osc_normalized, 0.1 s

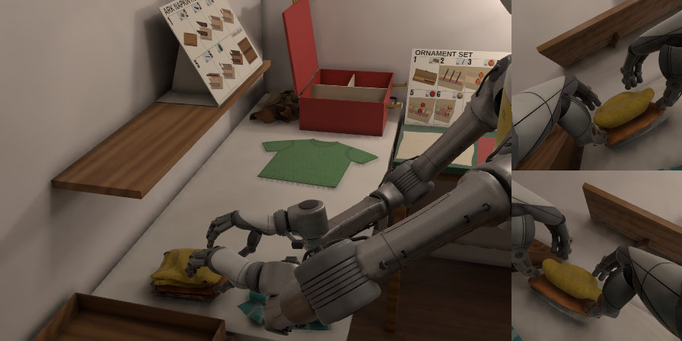R 726 69 75, 63 26 -73, 74 10 67, 55, tips 12 12 134, 25 83 136, 6 83 135, -11 84 131. L 722 177 75, 64 -22 -73, -74 5 -67, 52, tips 13 -15 134, 25 -83 135, 6 -83 135, -11 -83 131. Base. Camera 262 1175 888, 28 -85 -45, -95 -30 -4

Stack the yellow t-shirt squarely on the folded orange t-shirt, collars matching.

[0.000, 0.000, 0.000, 0.000, 0.000, 0.000, 0.04, 0.005, 0.012, -0.003, 0.000, 0.000, 0.000, 0.000, 0.000, 0.000, 0.000, 0.000, 0.000, 0.000, 0.000, 0.000, 0.000, 0.000, 0.000, -0.04, 0.001, -0.010, -0.001, 0.000, 0.000, 0.000, 0.000, 0.000, 0.000, 0.000, 0.000, 0.000, 0.000, 0.000, 0.000]
